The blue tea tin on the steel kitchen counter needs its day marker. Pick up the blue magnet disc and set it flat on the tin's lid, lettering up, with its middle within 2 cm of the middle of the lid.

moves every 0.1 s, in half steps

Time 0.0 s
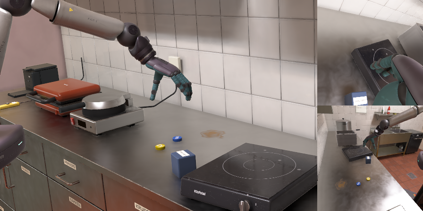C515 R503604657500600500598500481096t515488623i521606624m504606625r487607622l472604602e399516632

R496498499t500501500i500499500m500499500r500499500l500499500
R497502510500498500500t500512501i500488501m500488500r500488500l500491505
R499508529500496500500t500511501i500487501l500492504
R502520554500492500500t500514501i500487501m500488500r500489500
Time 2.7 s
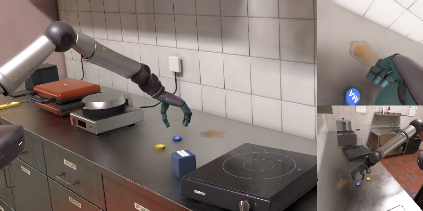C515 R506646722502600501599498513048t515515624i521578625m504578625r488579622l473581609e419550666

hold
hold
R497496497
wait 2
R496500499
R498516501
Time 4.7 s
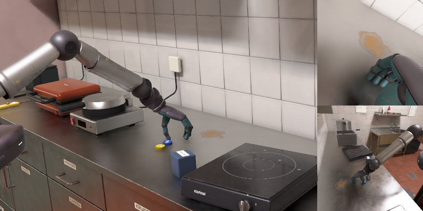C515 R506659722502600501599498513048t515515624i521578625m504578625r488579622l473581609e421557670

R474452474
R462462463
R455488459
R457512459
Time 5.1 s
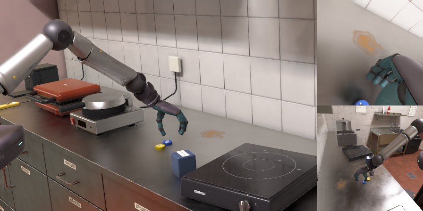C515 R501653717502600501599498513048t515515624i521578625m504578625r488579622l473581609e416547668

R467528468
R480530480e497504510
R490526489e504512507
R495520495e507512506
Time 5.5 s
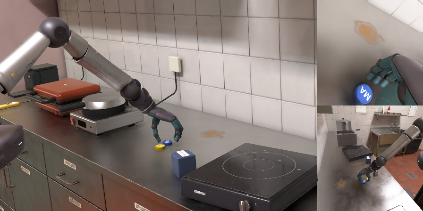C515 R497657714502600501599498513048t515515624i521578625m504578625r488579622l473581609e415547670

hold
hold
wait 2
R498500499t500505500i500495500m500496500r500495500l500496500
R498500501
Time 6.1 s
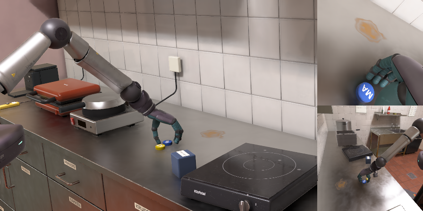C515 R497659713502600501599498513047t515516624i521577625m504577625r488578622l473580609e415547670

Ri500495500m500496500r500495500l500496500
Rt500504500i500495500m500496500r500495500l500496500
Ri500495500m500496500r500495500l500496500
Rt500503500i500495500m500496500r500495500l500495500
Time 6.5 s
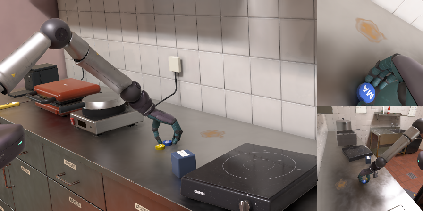C515 R497659714502600501599498513035t515521624i521570625m504572625r488571622l472574609e415548670

R496492499t500503500i500495500m500496500r500495500l500495500
R497484497t500498500i500501500m500496500r500495500l500495500
R498466491i500501500m500496501r500495500l500495500
R501450480m500496500r500495500l500495500
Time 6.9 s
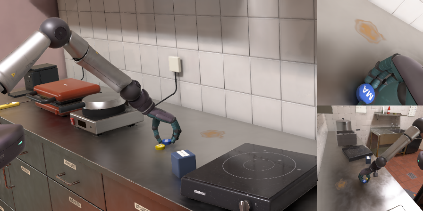C515 R497658714502600501599498513033t515520624i521569626m504568625r488566622l472569609e415546669

R505436458m500495500r500494500l500495500
R506430438t500501500i500499500m500499500r500499500l500497500
R511430414t500507499i500497499
R513434398t500509499i500496499m500500499
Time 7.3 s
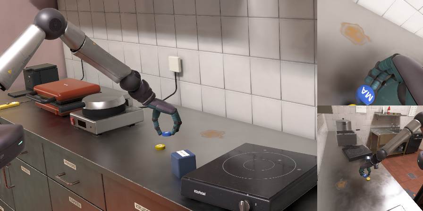C515 R498648706502600501599498512034t515519624i521569626m504565626r488561622l472564609e413537660

R516446386t500506500
R518454379t500505500i500497500m500496499r500499500l500499500
R517464376t500506500i500496500m500495499
R517470376t500507499
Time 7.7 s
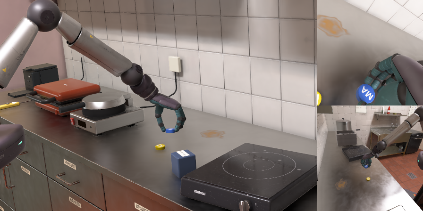C515 R502638684502600501599498513030t516521625i521567625m504566626r488562622l472563609e413530646

R517478374
R518482372t500510498i500495499m500494498r500498500l500498500e506492400
R518490370
R518492372
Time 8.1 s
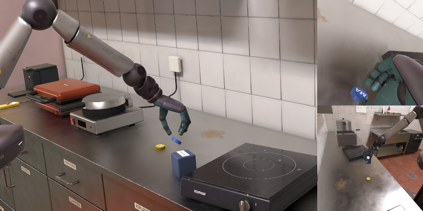C515 R505635665502600501599498513022t516526624i521564625m504563625r488560622l472562609e414527629

R515498382t500505499i500497499m500497500r500498500l500498500
R513502398t499500502i500498501m500498502r500495500l500495500
R509506420t499500502i500498501m500498501r500494500l500494500
R508506440t500501502i500498501m500496501r500494500l501494500
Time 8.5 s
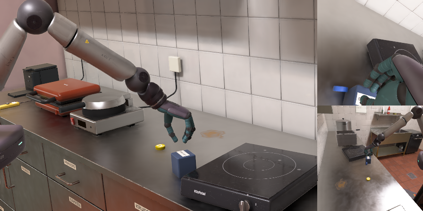C515 R508635643502600501599498513014t515531624i521561625m504559625r488555622l472557609e414529615

R503504466t500505500i500495500m500495500r500495500
Rt500506500i500495500m500495500
Rt500507500i500495500m500495500
Rt500506500i500494500
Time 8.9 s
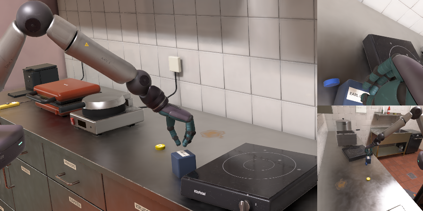C515 R509636639502600501599498513002t515537625i521555626m504553626r488551622l473553609e415530611

Rt500506500i500495500
Rt500502500i500499500
Rt500495501i500508502m501498497r500500499
Rt500482502i499525503m501490484r502492491l502496497
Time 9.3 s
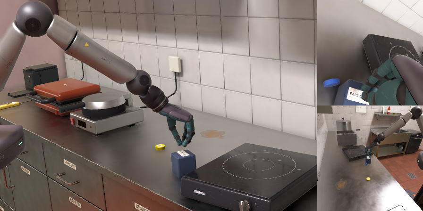C515 R509636639502600501599498513000t515540625i521554626m504550625r488550622l473553609e415530612

Rt500461501i498537502m502488465r503483472l508486485
Rt501461500i495542497m501495457r502488455l509482466
Rt500466496i495529495m501503467r501497458l505491459
Rt500480496i496517495l500500467
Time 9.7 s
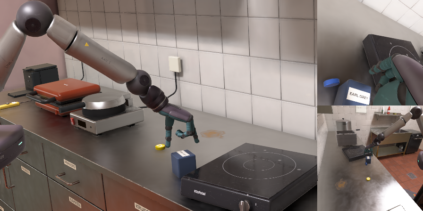C515 R509636639502600501599498513057t515498626i517599626m506541580r491535576l481535578e415530612

Rm500502495l499503484
Rl500501496
Rm500500499r500501499l500500498
Rt500502500i500496501r499502497l499501498
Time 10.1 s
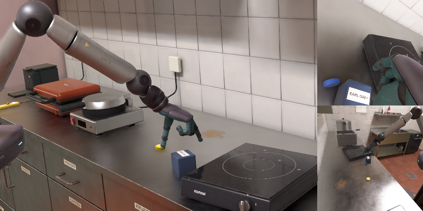C515 R509636639502600501599498513071t515488623i515606623m506543575r491538568l479538561e415530612

R501498502498504501500t500511501i500482502
R506498510491512502500t500516501i500482502
R511498520485522502500t500515501i500486501
R513498528481528503500t500513500i500489500
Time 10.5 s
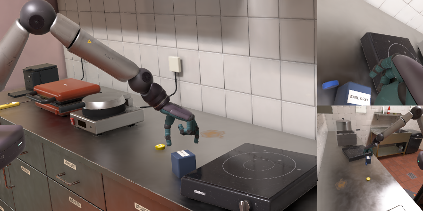C515 R511636641500600495600500505046t515504624i515587626m506543574r490540566l478539560e415529619

R516500533477532502500t500512500i500491500
R515502535477534502500t500505500i500497500m500500499l501500499
R513504535475536501500t500501500i500499500m501500500l501500500
R512508534474536503500t500499500i500498500
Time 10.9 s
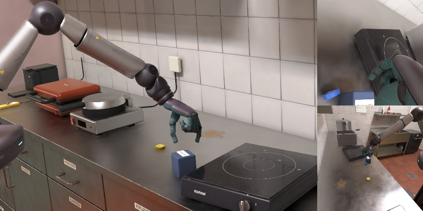C515 R513637647496598482599501484036t515511624i515581626m506543574r490540566l479539560e417532638

R510510534474536503500t500504500i500493499m500500499r500500499l500500499
R507514535474534503500t500504500i500498500m499500500r501500500l500499500
R504518532474534503500t500505500i500496500l500500499
R502520532474534503500t500501500i500502500m500500501l500500501
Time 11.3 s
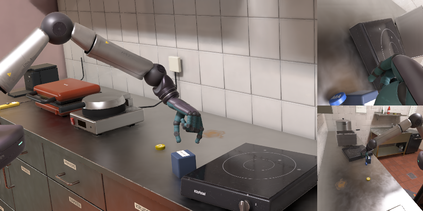C515 R515639652488594468593499463029t515516624i515576626m506543574r491540566l479539559e421541651

R500524529476536504500
R501526527477536502500r499500500
R500528523477534502500
R499530518474534503500
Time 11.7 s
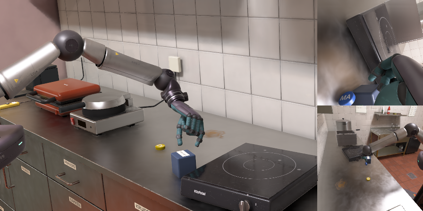C515 R515644657479589459583494445030t515515625i515578625m506543574r490540566l478539560e426557661

R498532516476532504500
R497532510478530504500
R497526505485524502500
R495520503491516502500
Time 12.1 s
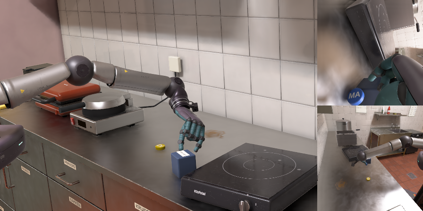C515 R515649659470583453574489433030t515515625i515578625m506543574r490540566l478539560e430578666

hold
R496504499498502499500
hold
R497498497
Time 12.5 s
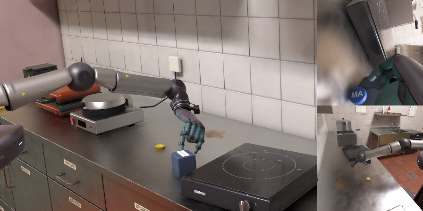C515 R515650659469582452572487431030t515515625i515578625m506543574r490540566l478539560e431584666

hold
hold
R492512490
R487524480500498500500
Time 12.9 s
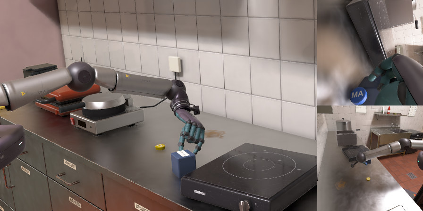C515 R514651658469582452572487431030t515515625i515578625m506543574r490540566l478539560e431583666

R484532475
R485528477500498500500
R488522482
R491516487
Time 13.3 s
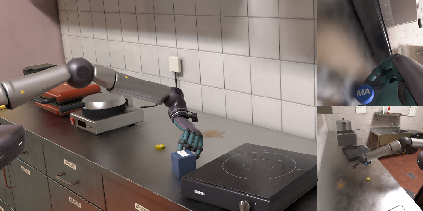C515 R512656655469582452572487432030t515515625i515578625m506543574r490540566l478539560e431580666

hold
hold
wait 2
Rt500505500i500495500
hold
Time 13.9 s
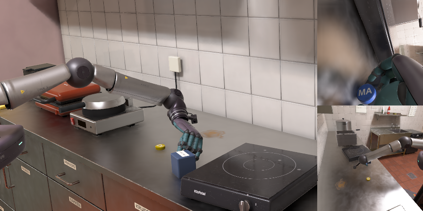C515 R512657654469582452572487432027t515517625i515576625m506543574r490540566l478539560e431580666

Rt500505500
Rt500505500i500496500
Rt500504500i500496500
Rt500504500i500496500
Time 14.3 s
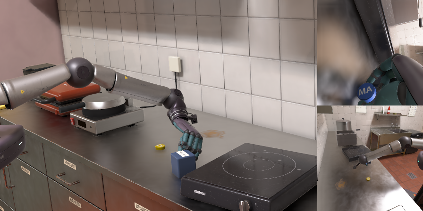C515 R512657654469582452572487432020t515522625i516571625m506543574r490540566l478539560e431580666

Rt500505500i500496500
Rt500502500i500498500l501500499
Rt500506499i500494499m500500498r500501499l501500498
Rt501510497i501490497m500500497r500500497l501500497
Rt500511497i501489497m500500497
Rt500512497i501488497m500500497r500500497l501500497
Rm500500497r500500497
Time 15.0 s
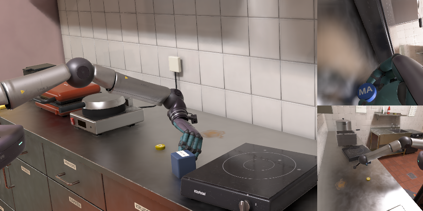C515 R512657654469582452572487432017t515524624i515569625m506543571r490540563l479539557e431580666

Rm500500497l500500498
Rt501512498m500500497r500500497l500500498
hold
R500494500m500500497r500501497l500501498
R501490502
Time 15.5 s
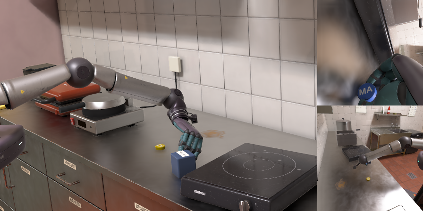C515 R512657654469582452572487432017t515524625i515569625m506543566r490540559l478540553e431580666

R506480508t501512497m500500497r500501498l500501498
R509466513
R513458514
R511454513m500501499r500501499l500501499
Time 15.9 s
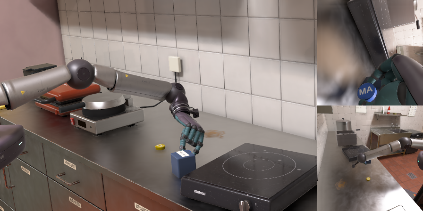C515 R514652657469582452572487432017t515524624i515569625m506543564r490541557l478541552e431581666

R508464508
hold
Rm500501499r500501499
hold
hold
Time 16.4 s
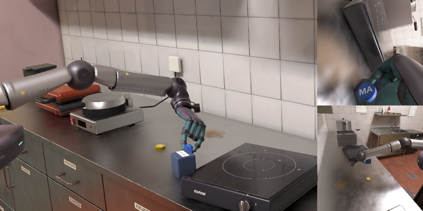C515 R515648658469582452572487432018t515524624i515569625m506545563r490542556l478542551e431582666

R497490497508498494500
R495482495516498486500
R491468494525498478500
R490464491530498473500
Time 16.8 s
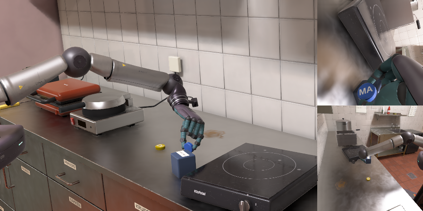C515 R515646657477589460572488432018t515524624i515569625m506545562r490542556l478542551e429571665

R490462489535498470500e469378471
R489462487537498469500e464384463
R488462484537498469500
R488464484537498469500
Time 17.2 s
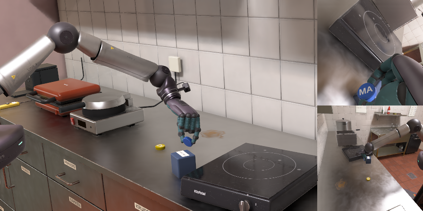C515 R515640656495598480571490430018t515524624i515569625m506545562r490542556l478542551e423550660

R487466480537498469500
R486470475536498468500
R486474469536498468500
R484478467536496468500
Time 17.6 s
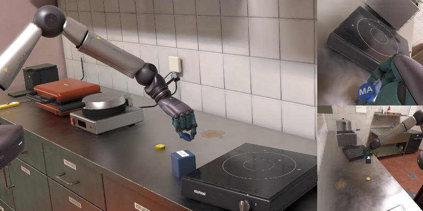C515 R514635653514599502570492429018t515524624i515569625m506545562r490542556l478542551e415536655

R485484465537496469500
R483490464537498469500
R481496464536498468500
R481504464535498470500
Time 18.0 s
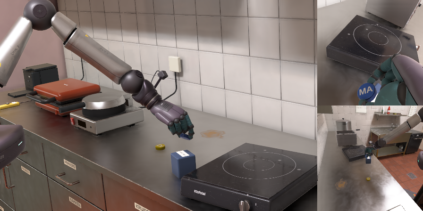C515 R512634648530593521570494429018t515524624i515569625m506545562r490542556l478542551e409530655

R480508466536498473500e478552614
R480508466537498471500e489578617
R485506465537496469500
R487506463536496466500
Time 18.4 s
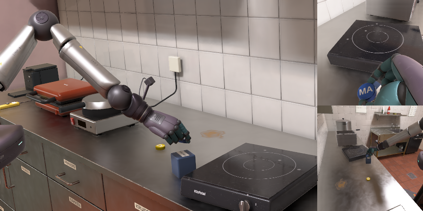C515 R509635643544580540570498429018t515524624i515569625m506545562r490542556l478542551e406541674

R488508466534498468500
R487512470531498471500e534568520
R488512474525498476500
R491512481520498480500
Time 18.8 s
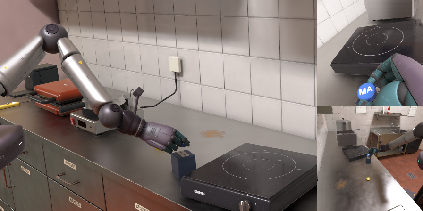C515 R508637638556561556571499429018t515524624i515569625m506545562r490542556l478542551e411552678

R493506488514500487500
hold
hold
hold
hold
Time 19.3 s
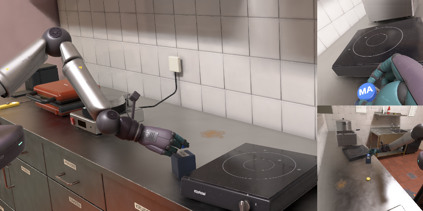C515 R508637637559556558571499429018t515524624i515569625m506545562r490542556l478542551e414555678

R495510497500506500500
R491522495500512500500
R490528497500514500500
R492526498500512500500
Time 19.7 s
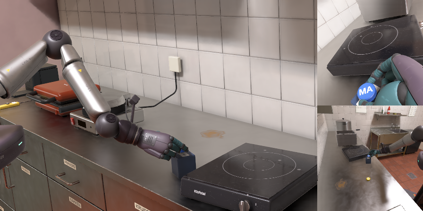C515 R507640637562556555567499426018t515524624i515569625m506545562r490542556l478542551e413557680

R497518497
R497514497
hold
Rt499512498i502488498r499501500
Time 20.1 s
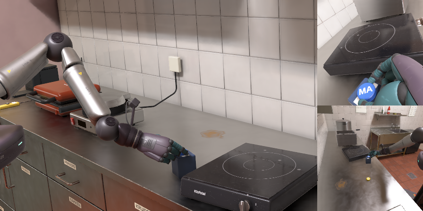C515 R507643637564556553565499424018t516524624i515570625m506545562r490542556l478542551e413560681

R498502499
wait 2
Rt498509498i501491498
R498500499t499503499i500497499
R498498499t500499500i500501500
R498496499t500497500i500503500
R498488499t500495500i500505500e495498505
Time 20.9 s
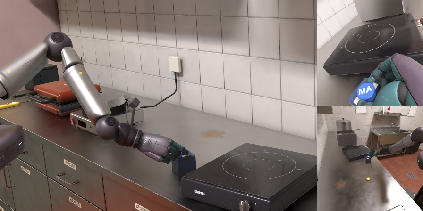C515 R507643637563556553565499424021t516522625i515572625m506545562r490543556l478542551e413559681

R496478499t499485500i500514500m500499505r500498503l501498502
R494462498t499488500i500511500m500498507r500498506l501498503
R490450497t499492500i500507500m500499508r500500505l501498506
R486436496i500501500m500500506r500500503
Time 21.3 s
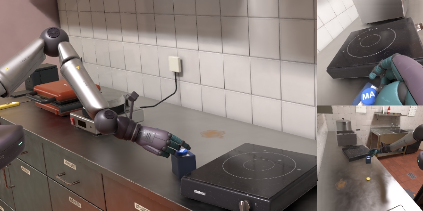C515 R506637637563556553565499424038t515510625i515583625m506543570r490541561l479539556e411555680

R478430496m500500505r500500502e463436490
R468428496r500500502l500500502e456436492
R459432497r500500502l500500502
R457444497r500500502
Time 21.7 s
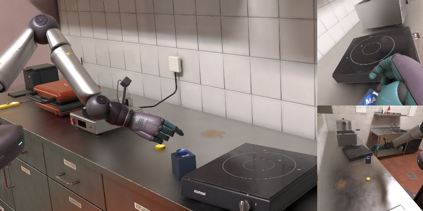C515 R501625636563556553565499424038t515510625i515583625m506543574r490541564l478539559e404544679

R460458495
R472476495r500500501
Rr500499501
hold
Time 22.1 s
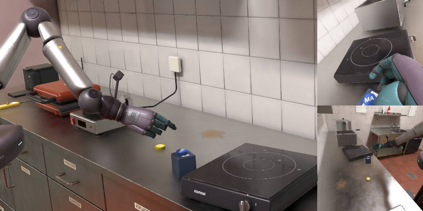C515 R497621636563556553565499424038t515510625i515583625m506543574r490541565l478539559e399538677

Rr500499501
hold
hold
hold
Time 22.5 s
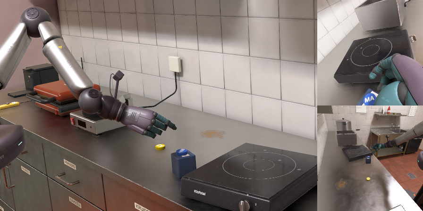C515 R497621636563556553565499424038t515510625i515583625m506543574r490540566l478539559e399538677

hold
hold
hold
hold
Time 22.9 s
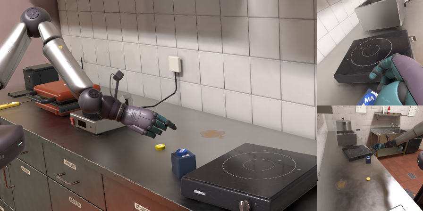C515 R497621636563556553565499424038t515510625i515583625m506543574r490540566l478539559e399538677

done
